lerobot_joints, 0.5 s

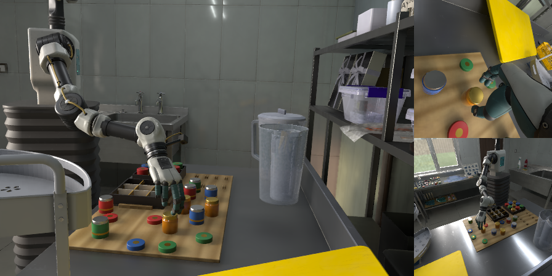R joints 19 45 53 13 -57 54, 409 -707 887, 0 0 -100, 37 -93 0, 53, tips 15 13 124, 24 81 125, 6 81 125, -10 40 66, -22 39 59. Torso joints 437. Base. Camera 315 -1646 1253, 20 96 -18, 98 -19 3
{"j1.pos": 19.1, "j2.pos": 45.1, "j3.pos": 53.4, "j4.pos": 13.0, "j5.pos": -56.9, "j6.pos": 53.7, "grip.pos": 55, "thumb_x.pos": 15.0, "thumb_y.pos": 12.5, "thumb_z.pos": 124.4, "index_x.pos": 23.6, "index_y.pos": 80.7, "index_z.pos": 125.3, "middle_x.pos": 6.3, "middle_y.pos": 80.8, "middle_z.pos": 125.5, "ring_x.pos": -9.9, "ring_y.pos": 40.1, "ring_z.pos": 66.2, "little_x.pos": -21.6, "little_y.pos": 39.4, "little_z.pos": 59.2, "t1.pos": 437.4, "forward.pos": 0.0, "left.pos": 0.0, "turn_left.pos": 0.0}

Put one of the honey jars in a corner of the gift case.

{"j1.pos": 19.9, "j2.pos": 44.7, "j3.pos": 52.0, "j4.pos": 12.7, "j5.pos": -56.1, "j6.pos": 53.0, "grip.pos": 55, "thumb_x.pos": 15.0, "thumb_y.pos": 12.6, "thumb_z.pos": 124.5, "index_x.pos": 23.1, "index_y.pos": 80.8, "index_z.pos": 125.5, "middle_x.pos": 5.6, "middle_y.pos": 80.3, "middle_z.pos": 125.4, "ring_x.pos": -10.2, "ring_y.pos": 40.2, "ring_z.pos": 66.6, "little_x.pos": -20.6, "little_y.pos": 39.5, "little_z.pos": 59.2, "t1.pos": 437.4, "forward.pos": 0.1, "left.pos": 0.2, "turn_left.pos": 0.0}
